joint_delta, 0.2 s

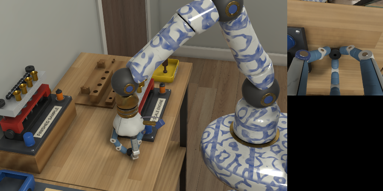R joints -28 19 6 109 -3 53 -29, 412 232 19, 0 -1 -100, 43 90 0, 24, tips 0 -20 146, 17 10 145, -18 10 145. Torso joints 429. Base. Camera 105 1057 872, 24 -77 -60, -96 -26 -5

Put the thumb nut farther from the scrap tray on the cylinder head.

R504488504488501524484485t500506498i493496497m507496497
